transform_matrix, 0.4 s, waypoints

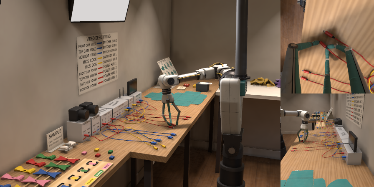R 441 -415 13, -17 3 -98, 96 -20 -18, 23, tips 0 -40 199, 6 3 200, -6 4 200. Base. Camera -145 1704 717, 35 -91 -22, -93 -36 0
matrix: 0.204 0.963 -0.174 0.441 0.979 -0.201 0.032 -0.415 -0.004 -0.176 -0.984 0.013; gripper: 0.023; thumb: 0.000 -0.040 0.199; index: 0.006 0.003 0.200; middle: -0.006 0.004 0.200
base: 0.000 0.000 0.000

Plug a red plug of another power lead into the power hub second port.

matrix: 0.188 0.757 -0.625 0.437 0.982 -0.145 0.119 -0.412 -0.001 -0.637 -0.771 0.016; gripper: 0.022; thumb: 0.000 -0.039 0.199; index: 0.006 0.003 0.199; middle: -0.006 0.003 0.200
